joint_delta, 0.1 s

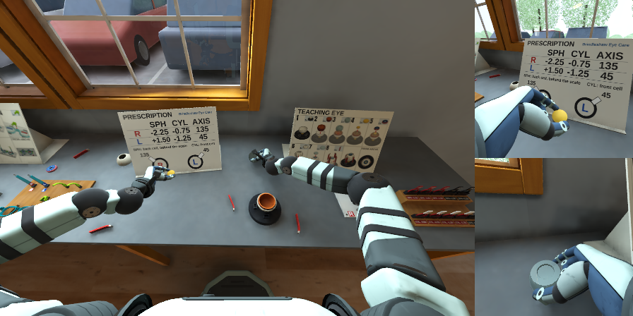R joints 79 30 76 80 19 39 -8, 673 -94 45, 43 57 -70, 80 -60 -1, 36, tips 13 5 105, 12 69 105, 5 38 54, -8 35 48. L joints 93 81 74 135 30 49 -2, 492 262 148, 52 -53 -67, -71 -71 0, 13, tips 13 -22 104, 13 -58 105, 5 -37 57, -8 -35 50. Torso joints 738. Base. Head 0 49. Camera 133 1 649, 66 0 -75, 0 -100 0

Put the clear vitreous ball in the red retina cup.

R532564501593525502502485t500509500i501492500m500500500r500500500 L500500500502501501501487t500496499i500504499m500500500r500500500
